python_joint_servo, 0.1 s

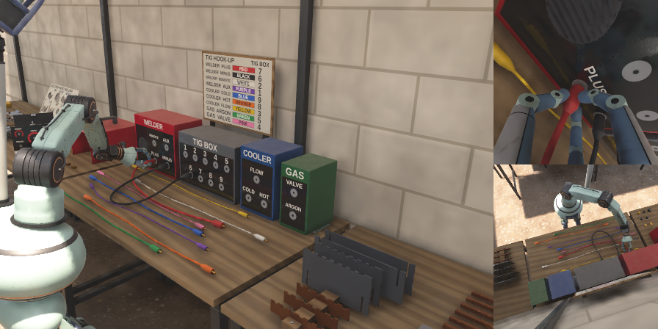R joints -44 62 72 72 -49 14, 635 413 67, 91 -8 -41, 14 -87 47, 18, tips 0 -20 145, 11 6 143, -15 10 145. Torso joints 276. Base. Camera -529 -1393 782, 68 66 -33, 70 -71 1
arm.servo_j([-0.770, 1.080, 1.261, 1.257, -0.863, 0.247])
arm.gripper.move(0.018)
arm.move_thumb(0.000, -0.020, 0.145)
arm.move_index(0.011, 0.006, 0.143)
arm.move_middle(-0.015, 0.010, 0.145)
torso.move(0.276)
base.move(0.000, 0.000, 0.000)

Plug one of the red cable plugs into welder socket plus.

arm.servo_j([-0.755, 1.096, 1.216, 1.277, -0.837, 0.209])
arm.gripper.move(0.003)
arm.move_thumb(-0.001, 0.009, 0.126)
arm.move_index(0.000, -0.005, 0.135)
arm.move_middle(0.011, -0.020, 0.117)
